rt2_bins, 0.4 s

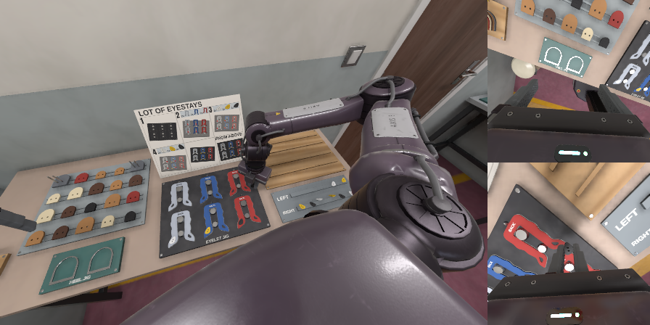R 376 -242 58, 0 0 -100, -87 -49 0, 15. L 446 361 273, 0 0 -100, 0 -100 0, 110. Base. Head -31 53. Camera 119 -39 633, 51 -32 -80, -52 -85 0

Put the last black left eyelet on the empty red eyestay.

0 156 180 115 127 129 130 238 128 129 128 128 128 128 0 128 128 128 128 128
